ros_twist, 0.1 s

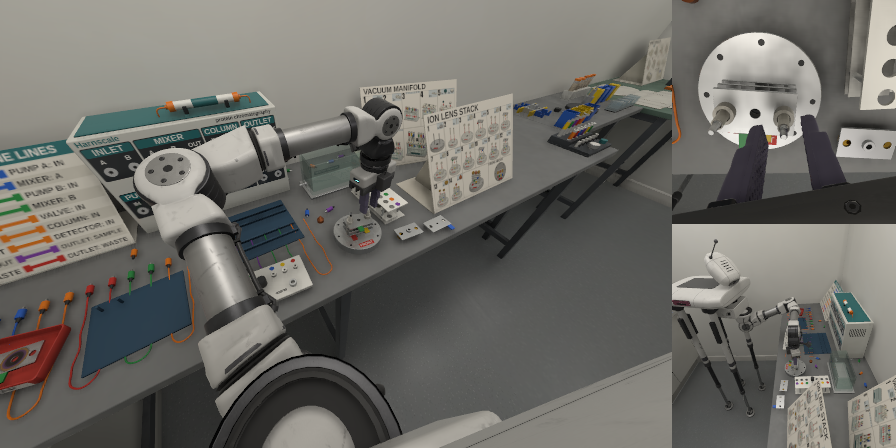R 664 -225 111, 0 0 -100, 43 -90 0, 28. Base. Camera 248 -21 505, 67 -18 -71, -26 -96 0

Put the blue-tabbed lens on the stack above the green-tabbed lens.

twist: {linear: {x: -0.021, y: -0.120, z: 0.095}, angular: {x: -0.01, y: -0.01, z: -0.09}}
gripper: {position: 0.068}
cmd_vel: {linear: {x: 0.000, y: 0.000}, angular: {z: 0.00}}
